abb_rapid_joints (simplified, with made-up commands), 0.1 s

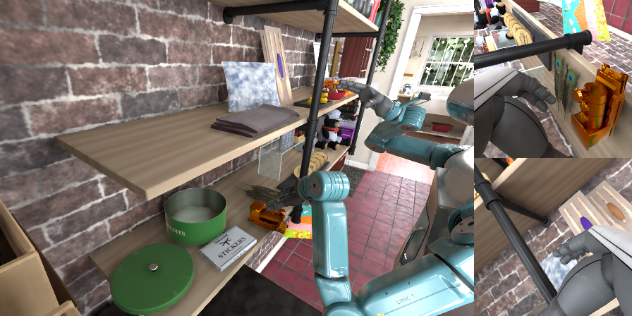R joints 87 31 -45 143 16 -79 135, 395 -21 432, 41 91 8, 81 -40 42, 96, tips 15 -12 123, 21 106 124, 4 106 125. L joints 40 28 -5 131 -127 97 116, 493 215 119, 77 16 -62, -10 99 13, 81, tips 15 1 124, 21 -95 125, 4 -95 125. Torso joints 347. Camera 232 778 524, 55 -73 -40, -79 -61 3
T_ROB_R: MoveAbsJ [86.9,30.9,-44.9,143.3,15.8,-78.6,134.9], v10, fine, tool0;
T_ROB_R: g_MoveTo 96.0;
T_ROB_R: Set_thumb [15.0,-12.0,123.1];
T_ROB_R: Set_index [21.2,105.6,124.3];
T_ROB_R: Set_middle [4.0,106.3,125.3];
T_ROB_L: MoveAbsJ [39.9,27.9,-5.0,130.9,-127.4,97.1,116.4], v10, fine, tool0;
T_ROB_L: g_MoveTo 80.9;
T_ROB_L: Set_thumb [15.4,1.3,124.3];
T_ROB_L: Set_index [21.2,-94.8,125.2];
T_ROB_L: Set_middle [4.1,-94.5,125.3];
Set_torso [347.3];

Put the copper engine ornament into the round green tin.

T_ROB_L: MoveAbsJ [38.5,23.9,-6.0,129.3,-129.7,96.1,122.1], v200, fine, tool0;
T_ROB_L: g_MoveTo 81.2;
T_ROB_L: Set_thumb [15.3,1.3,125.0];
T_ROB_L: Set_index [21.2,-94.4,125.8];
T_ROB_L: Set_middle [4.2,-94.7,125.3];
